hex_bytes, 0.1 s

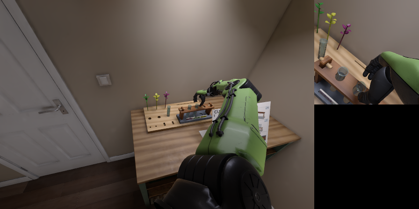R 310 548 669, -6 100 0, -38 -2 93, 39, tips 15 20 124, 24 74 126, 6 74 125, -10 40 66. Base. Head -49 40. Camera 731, 0 64 76, 100 0 0

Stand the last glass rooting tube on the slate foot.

7FB84A7957A48107FB89A800800800800800800800800800800800800800800800800800
